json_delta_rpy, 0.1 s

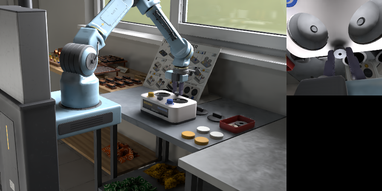R 510 -95 100, 1 1 -100, -7 100 1, 24. Base. Camera -598 -1191 556, 61 74 -29, 78 -63 2

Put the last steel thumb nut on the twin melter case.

{"arm": {"position": {"x": -2.7, "y": 0.9, "z": -0.1}, "rotation": {"roll": -0.2, "pitch": -0.2, "yaw": -12.8}, "grip": 0.23}}
